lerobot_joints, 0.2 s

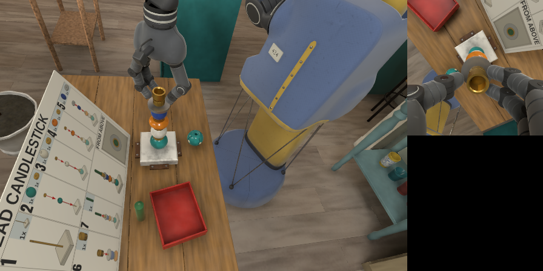R joints 156 5 -141 109 -30 51 -110, 663 17 260, -1 0 -100, 51 -86 -1, 32, tips 0 -28 176, 15 27 178, -15 26 178. Torso joints 464. Camera 862 399 663, -44 -44 -79, -82 54 16
{"j1.pos": 155.9, "j2.pos": 5.4, "j3.pos": -141.2, "j4.pos": 109.2, "j5.pos": -30.3, "j6.pos": 50.6, "j7.pos": -109.9, "grip.pos": 21, "thumb_x.pos": 0.0, "thumb_y.pos": -28.0, "thumb_z.pos": 176.1, "index_x.pos": 15.2, "index_y.pos": 26.6, "index_z.pos": 177.8, "middle_x.pos": -15.2, "middle_y.pos": 25.9, "middle_z.pos": 178.0, "t1.pos": 464.4}

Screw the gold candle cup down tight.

{"j1.pos": 157.9, "j2.pos": 3.3, "j3.pos": -144.7, "j4.pos": 109.7, "j5.pos": -24.3, "j6.pos": 50.9, "j7.pos": -132.2, "grip.pos": 15, "thumb_x.pos": 0.0, "thumb_y.pos": -24.1, "thumb_z.pos": 176.1, "index_x.pos": 15.2, "index_y.pos": 22.7, "index_z.pos": 177.8, "middle_x.pos": -15.2, "middle_y.pos": 21.1, "middle_z.pos": 178.0, "t1.pos": 464.8}
